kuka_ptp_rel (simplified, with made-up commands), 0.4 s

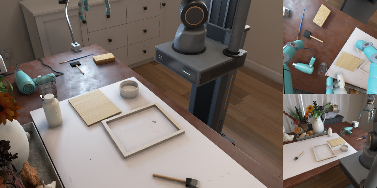R joints 39 18 101 -20 72 -144, 408 -281 314, -1 1 -100, 9 100 0, 124, tips 0 -70 147, 60 35 147, -60 35 147. Torso joints 512. Camera 888 777 676, -47 -66 -58, -82 58 0

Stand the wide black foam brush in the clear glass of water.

PTP_REL {A1 -0.64, A2 8.92, A3 -1.05, A4 2.19, A5 -8.47, A6 30.06}
GRIP(95.2)
SET_thumb({thumb_x 0.0, thumb_y 7.1, thumb_z 0.3})
SET_index({index_x -15.0, index_y -8.5, index_z 0.3})
SET_middle({middle_x 15.0, middle_y -8.5, middle_z 0.3})
